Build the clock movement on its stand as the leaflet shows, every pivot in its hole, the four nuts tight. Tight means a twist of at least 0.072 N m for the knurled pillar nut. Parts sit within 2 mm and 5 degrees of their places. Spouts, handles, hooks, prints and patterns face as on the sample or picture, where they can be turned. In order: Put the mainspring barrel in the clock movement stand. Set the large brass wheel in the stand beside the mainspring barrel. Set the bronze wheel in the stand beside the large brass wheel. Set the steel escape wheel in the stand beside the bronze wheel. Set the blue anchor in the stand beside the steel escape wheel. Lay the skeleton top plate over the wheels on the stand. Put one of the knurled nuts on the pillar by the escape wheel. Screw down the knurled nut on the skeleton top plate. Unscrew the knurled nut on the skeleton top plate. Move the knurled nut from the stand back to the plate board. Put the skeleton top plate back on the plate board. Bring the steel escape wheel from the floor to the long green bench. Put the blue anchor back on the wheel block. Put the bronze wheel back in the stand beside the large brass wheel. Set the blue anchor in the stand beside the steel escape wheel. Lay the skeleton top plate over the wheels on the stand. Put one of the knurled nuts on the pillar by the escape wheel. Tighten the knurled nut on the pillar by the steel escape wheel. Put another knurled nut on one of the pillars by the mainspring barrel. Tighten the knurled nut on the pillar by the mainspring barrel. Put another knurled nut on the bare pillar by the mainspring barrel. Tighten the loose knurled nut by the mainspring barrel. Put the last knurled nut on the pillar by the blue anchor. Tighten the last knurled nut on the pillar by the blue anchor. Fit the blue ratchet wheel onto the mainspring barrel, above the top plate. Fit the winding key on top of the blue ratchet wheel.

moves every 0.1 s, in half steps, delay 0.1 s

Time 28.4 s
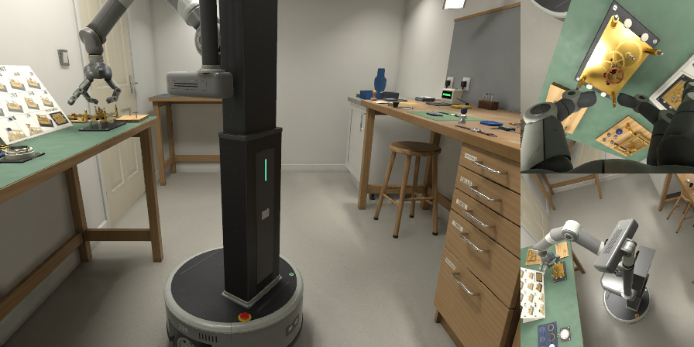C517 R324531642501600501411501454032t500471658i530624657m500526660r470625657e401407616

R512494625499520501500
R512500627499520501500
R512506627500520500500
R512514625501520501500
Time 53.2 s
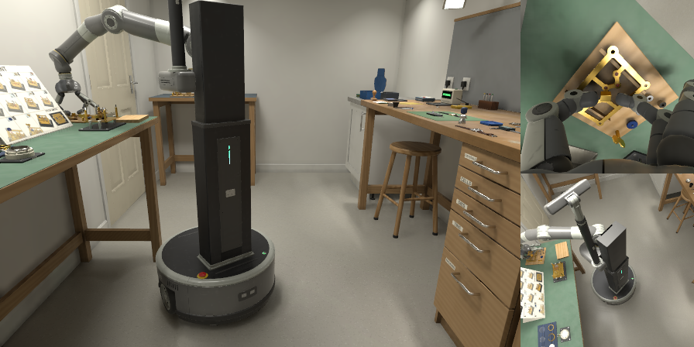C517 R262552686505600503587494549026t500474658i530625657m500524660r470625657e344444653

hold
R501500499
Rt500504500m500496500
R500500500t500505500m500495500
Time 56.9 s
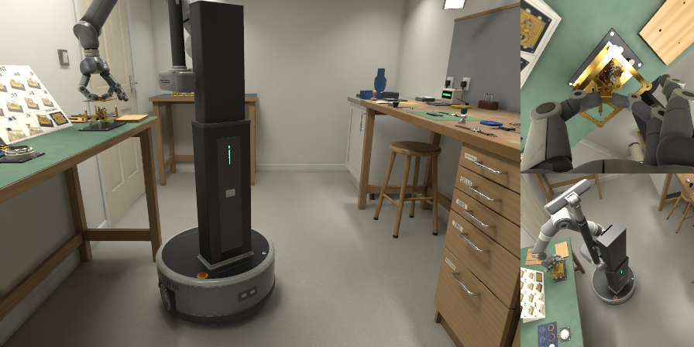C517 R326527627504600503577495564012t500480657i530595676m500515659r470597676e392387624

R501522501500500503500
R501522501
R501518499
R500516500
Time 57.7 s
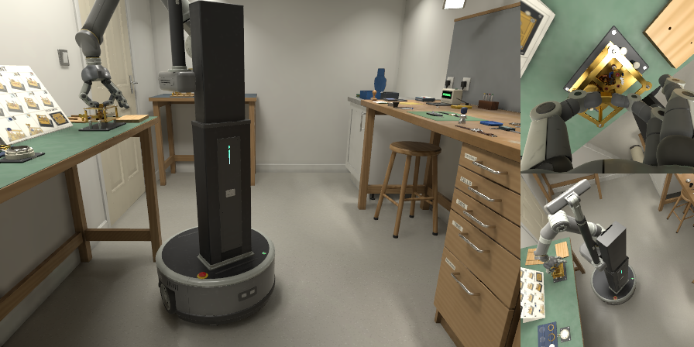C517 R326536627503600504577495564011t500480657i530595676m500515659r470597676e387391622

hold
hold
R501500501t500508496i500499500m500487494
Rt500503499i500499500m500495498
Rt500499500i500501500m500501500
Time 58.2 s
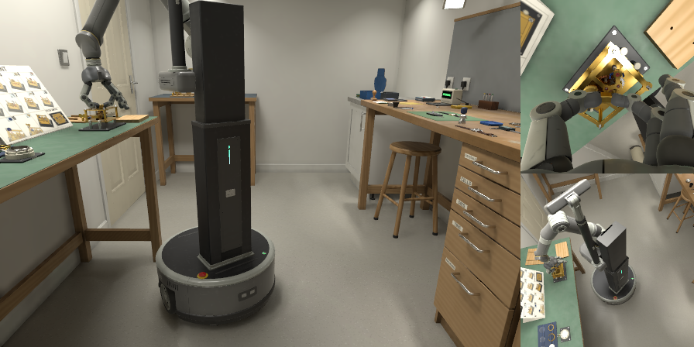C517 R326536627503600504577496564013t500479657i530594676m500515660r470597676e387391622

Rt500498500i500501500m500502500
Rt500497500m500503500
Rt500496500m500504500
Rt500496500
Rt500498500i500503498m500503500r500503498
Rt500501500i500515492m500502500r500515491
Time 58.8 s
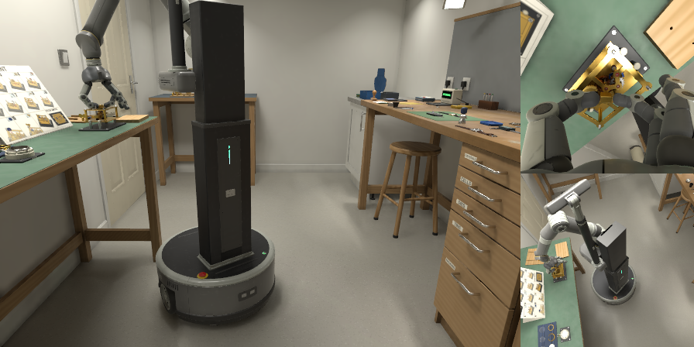C517 R326536627503600503577495564022t500475657i530596676m500520660r470597676e387391622

Rt500501500i500520488m500502500r500520488
R500498500i500519488r500516489
R500486500i500513490r500513490
R499474501500498500500i500510493r500505496
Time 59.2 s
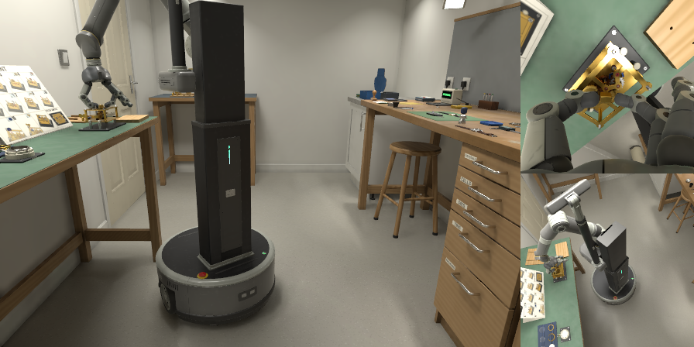C517 R326536627503600503577495564023t500475657i530616664m500522660r470616664e388390623

R493472515500488500500i500506495r500509492
R484476532500476500500i500504497r500505496
R468484559500458500500r500504496
R456490581500440500500r500503497
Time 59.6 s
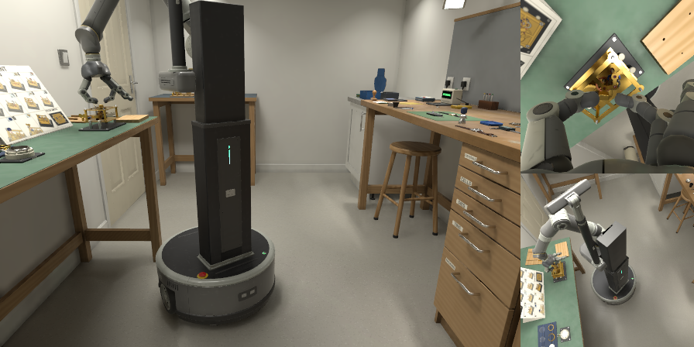C517 R323530632502600504567496574024t500475657i530625657m500522660r470622659e389389628

R450496598500428500500
R447500604500424500500
R445504607500422500500
R443508608500420500500
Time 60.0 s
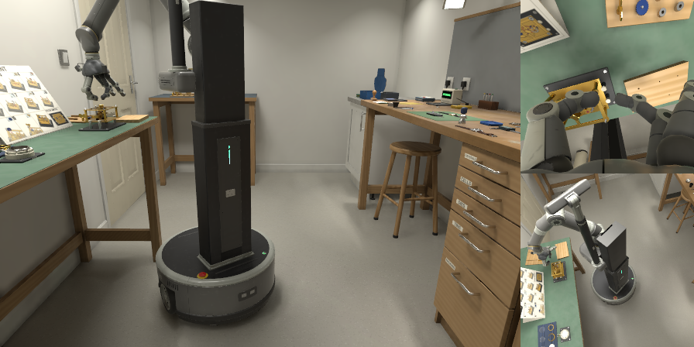C517 R312529654500600504518496598024t500475657i530625657m500522660r470625657e381392641

R442512609500420500500
R443516611500420500500
R446522608500422500500
R446528602500424503500
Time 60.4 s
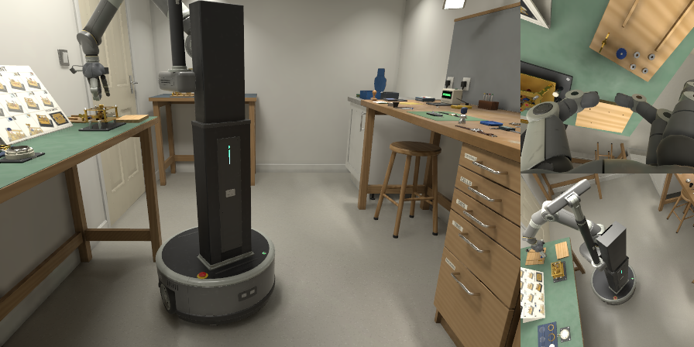C517 R299533678499600503458497591024t500475657i530625657m500522660r470625657e372401659

R456534584500438503500
R469538560501456501500
R483534531501476501500
R494528508501492501500
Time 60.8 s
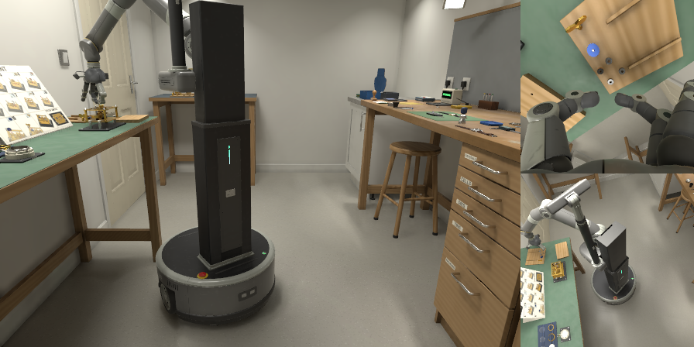C517 R291540695498600502424497565024t500475657i530625657m500522660r470625657e366410671

R499514499
R500504497
R501500499500500500500
hold
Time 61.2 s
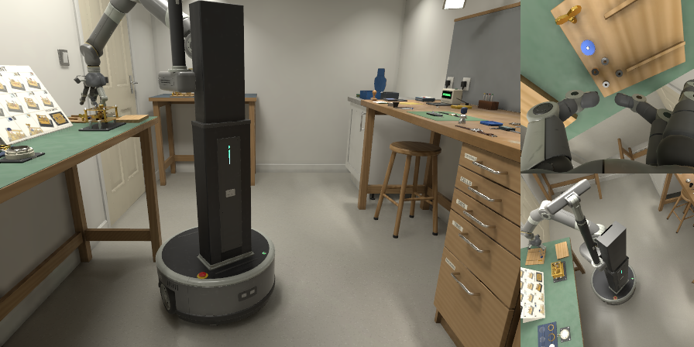C517 R290543695497600503423496564024t500475657i530625657m500522660r470625657e365411671

R500502500t500502500m500498500
R499514501i500499501m500497499r500499501
R499528501499500501500i500500499m500498500r500501500
R499538501t500502499i500499501m500496498r500498501
R500538500t500501501i500501499m500500501r500499500
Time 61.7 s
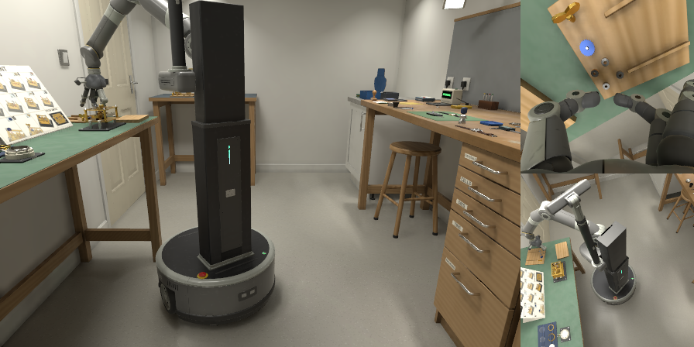C517 R290548695497600502423497564020t500477657i530624658m500520659r470625656e363414672

R501532499t500501500i500499501m500497499r500499501
R500524500t500500501i500499500m500501501r500505496
Ri500502498r500505496
R500504500i500505496r500503497
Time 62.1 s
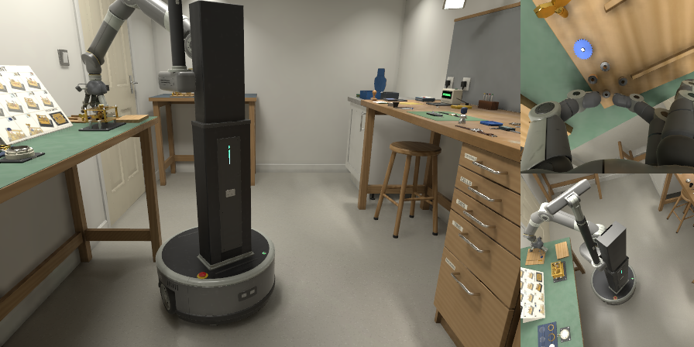C517 R290554695497600502423497564017t500478658i530621661m500519659r470623659e361417673

hold
Ri500502498
Rt500504500m500497500
Rt500505500m500495500
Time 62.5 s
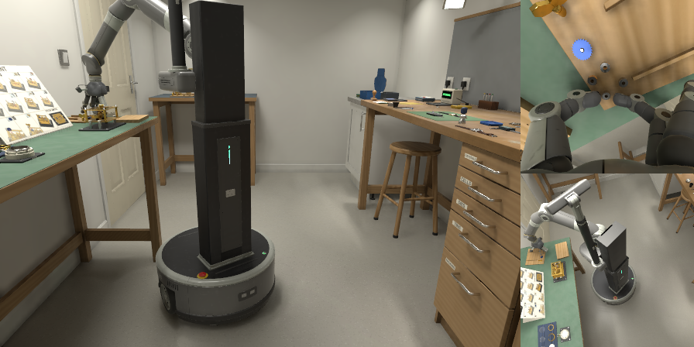C517 R290554695497600502423496564018t500478658i530625657m500519660r470625657e361417673

Rt500505500
Rt500504500m500495500
Rt500504500m500495500
Rt500499500m500499500
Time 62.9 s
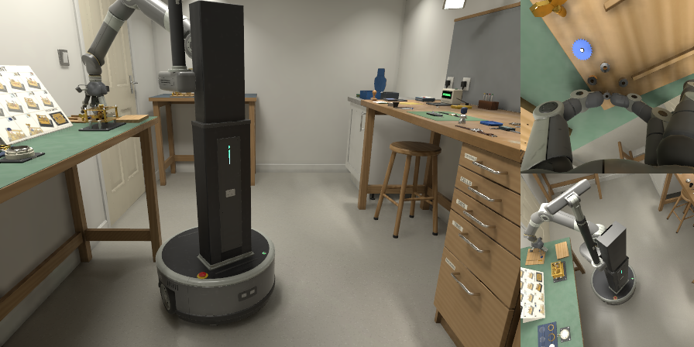C517 R290554695497600502423496564008t500483658i530624657m500515660r470625657e361417673

Rt500501498i500497502m500497498r500497503
Ri500493506m500496497r500493506
R500498500t500503498i500492506m500495497r500493506
R500488500i500492506m500496498r500492506
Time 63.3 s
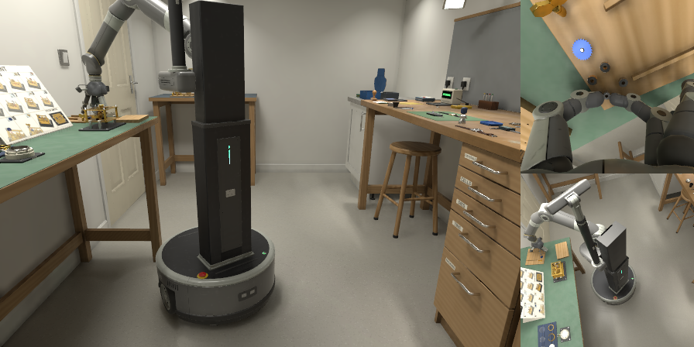C517 R290554695497600502423496564008t500482658i530620661m500513659r470620661e361417673

R503472497i500492506r500492506
R514456486i500492505r500492506
R529444469i500492505r500492505
R545440448500498500500i500492505r500493504
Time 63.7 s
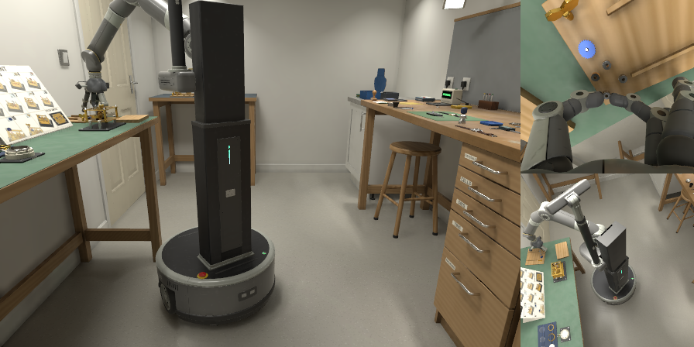C517 R292547693497600502423496564007t500482658i530609668m500513659r470611668e366410670

R558440430500496497500i500493504r500495503
R566446422500496497500i500494503r500494503
R571454418499496499500
R572460416499496499500i500498501r500495502
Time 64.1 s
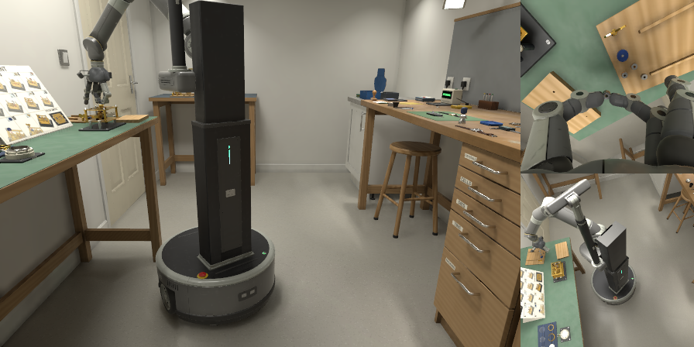C517 R305534677496600502422496562007t500482658i530601673m500513659r470603672e379395660

R574464415500496497500
R575468414500496497500
R575472414499496499500
R572480419499496499500
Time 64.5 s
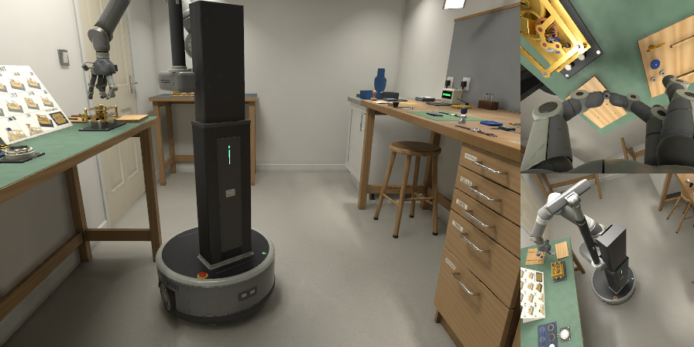C517 R321527659496600502420496560007t500482658i530600673m500513659r470599674e393385651

R565488426499496499500
R550498440500496497500
R536508457
R517516478
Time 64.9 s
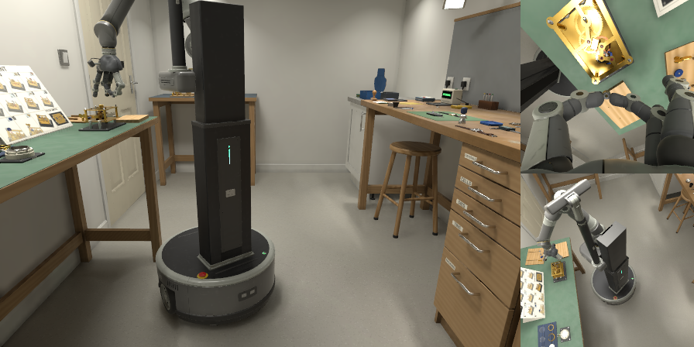C517 R334525644497600502418496557007t500482658i530600673m500513659r470599674e401381646

R504520493
R501514499
hold
hold
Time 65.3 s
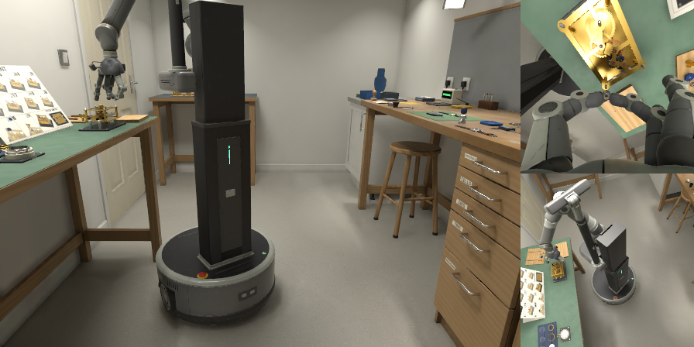C517 R336528642497600502418497557007t500482658i530600673m500513659r470599674e399382646

hold
hold
hold
R500500500
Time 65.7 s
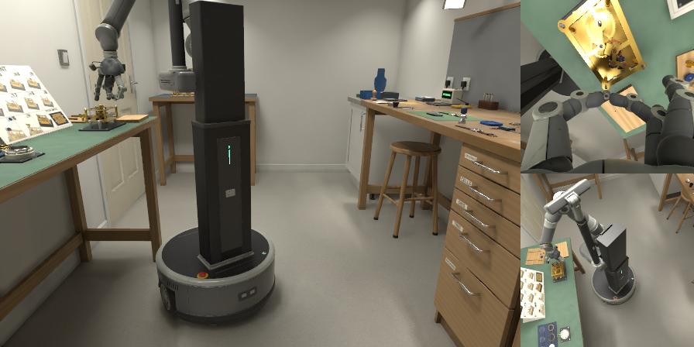C517 R336528642497600502418497557007t500482658i530600673m500513659r470599674e399382646

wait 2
R500514500
R500526500
R500528500
R500520500
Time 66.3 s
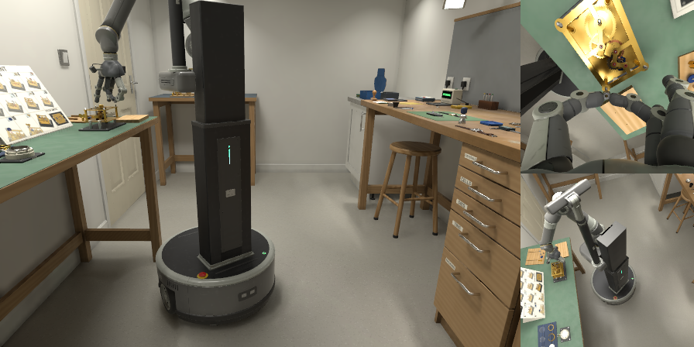C517 R336532642498600502418497558007t500482658i530600673m500513659r470599674e396383646

R501512501
R500504500500500503500
hold
hold
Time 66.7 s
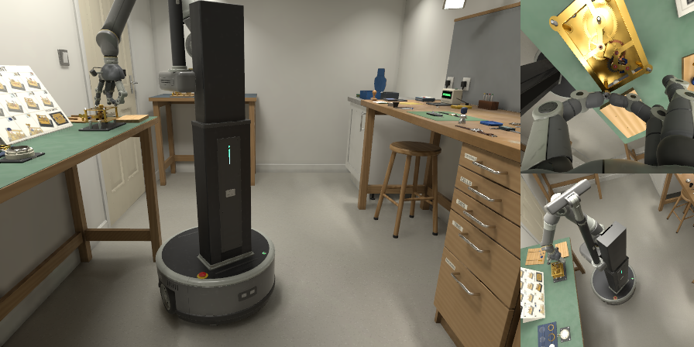C517 R336534642497600502418496557007t500483657i530600673m500513659r470599674e395384646

R500500500
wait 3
Rm500496499
Rt500501500m500498500
Rt500499500m500501500
Rt500498500m500502500
Rt500496500m500504500
Ri500504498m500505500r500505498
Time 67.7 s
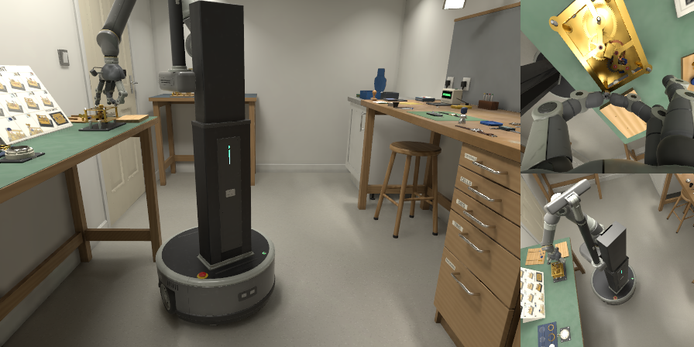C517 R336534642497600502418496557011t500481658i530600673m500515659r470599674e395384646

Ri500513492r500513493
Ri500516490r500516490
Ri500514490r500516489
R507506510497500497500i500511492r500512491
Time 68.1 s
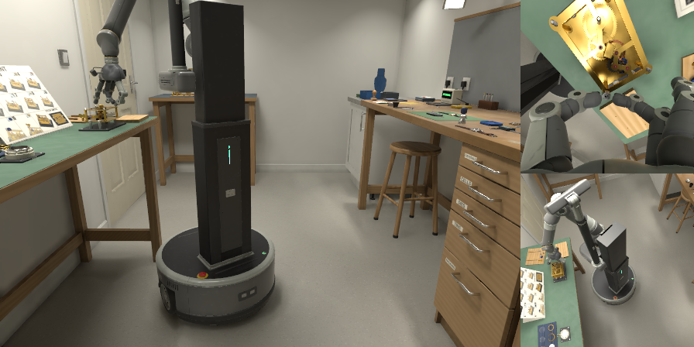C517 R336534642496600502418496557016t500479657i530615664m500519659r470616664e395384646

R512512521496500493500i500508494m500501501r500508493
R507510521
R494504511i500503497r500503498
R473500487
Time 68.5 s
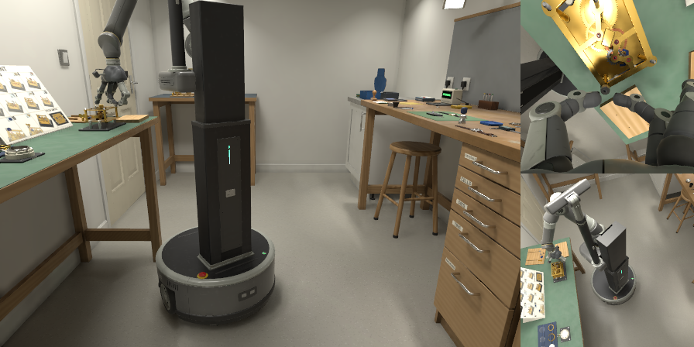C517 R337536645500600500418500558017t500479657i530623658m500519660r470624657e393385649

R457500464i500502499
R474500461
R510500476
R548500506
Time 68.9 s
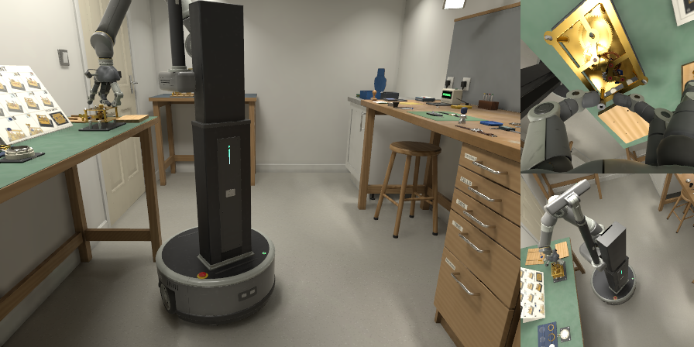C517 R333536638500600500418500557018t500477658i530625657m500519660r470625657e391386646

R559498535
R525500537
R481502524m500496498
R451500495
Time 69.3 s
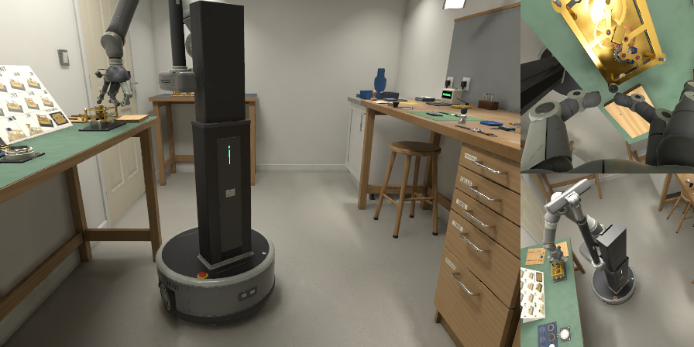C517 R338536645499600500418499557018t500478658i530625657m500520660r470625657e394384648

R445500467
R474498461
R506498475t500507498
R532498502t500509496
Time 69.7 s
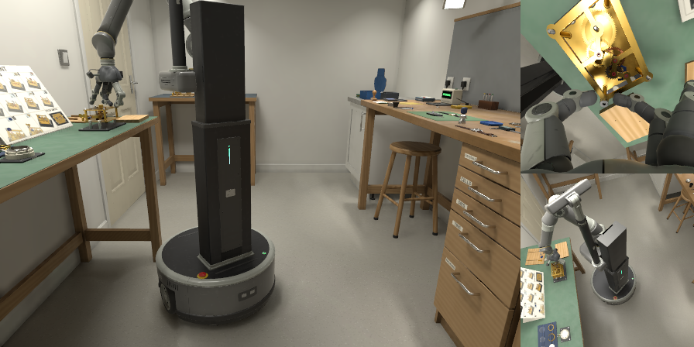C517 R334536639500600500418500557022t500474660i530625657m500519660r470625657e391386646

R552498531t500508496
R528500537t500502499m500499500
R485502525
R449500494t500498501
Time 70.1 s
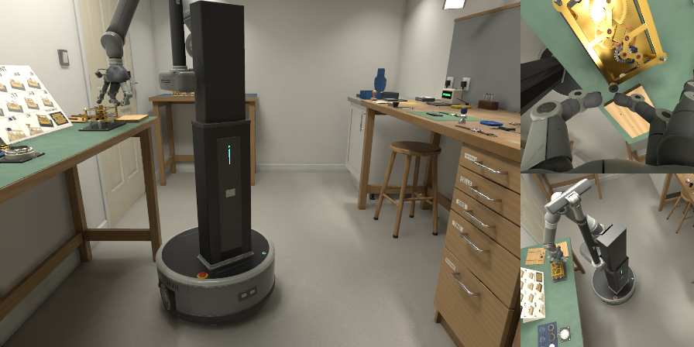C517 R338535645499600500418499557016t500480657i530625657m500520660r470625657e394384648

R444500465
R474498461
R506498475t500507497
R534500503t500509496
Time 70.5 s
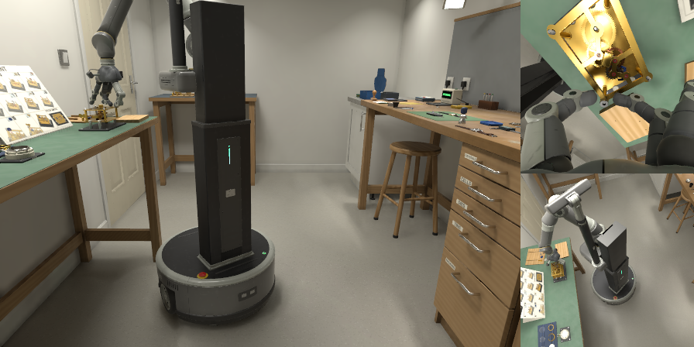C517 R334536639500600500418500557022t500474660i530625657m500519660r470625657e391386646

R553500532t500508496
R528498537t500502499
R485500525
R449500494t500499501
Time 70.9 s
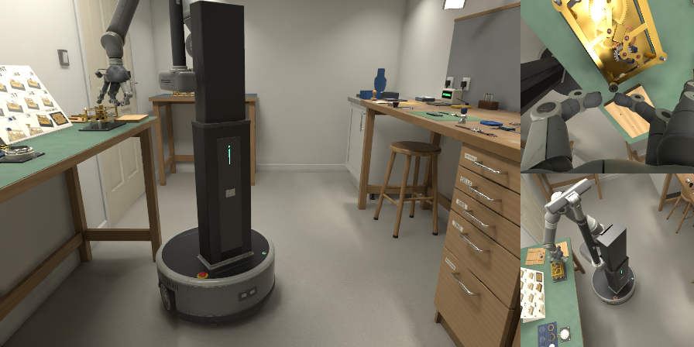C517 R338535645499600500418499557017t500480657i530625657m500520660r470624657e394384649

R444502465t500499501
R474498461
R506498475
R537498501t500507497
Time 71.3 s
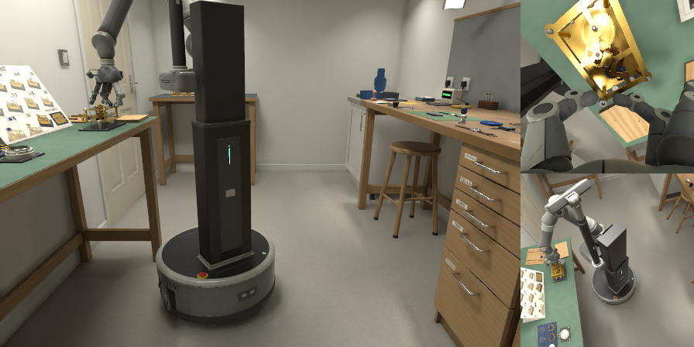C517 R334536639500600500418500557020t500475660i530625657m500519660r470624657e391386646

R555498528t500506496
R528498537t500503498
R485502525t500499500
R449502494
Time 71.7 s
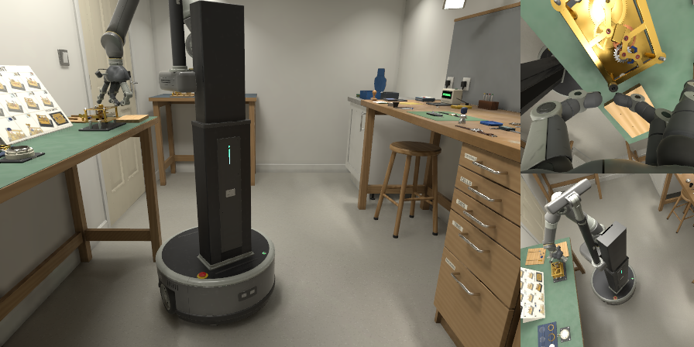C517 R338535645499600500418499557016t500480657i530625657m500520660r470624657e394384649

R444502465
R474498461
R510502476t500504500
R545502506
